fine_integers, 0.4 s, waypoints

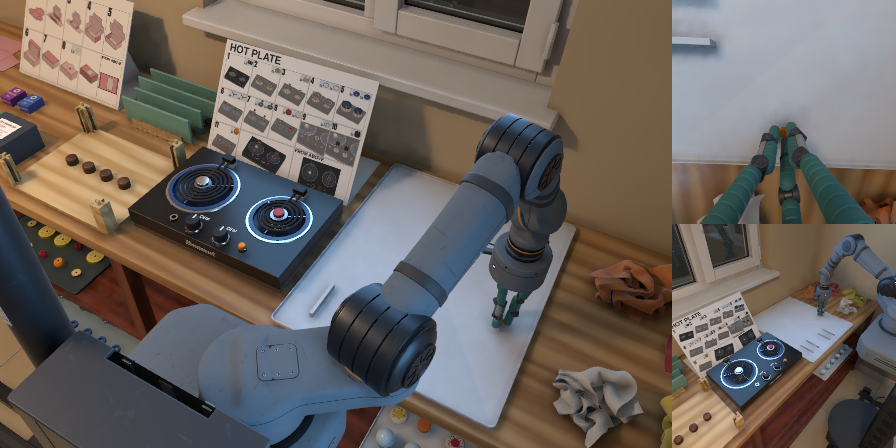R 551 -213 26, 0 0 -100, 71 70 0, 14. Base. Camera -228 -276 982, 62 35 -70, 50 -87 1
55146,-21297,2623,12131,28978,53,1371,0,0,0

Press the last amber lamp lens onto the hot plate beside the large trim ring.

52744,-8275,8214,12119,28999,-26,703,-1,13,3
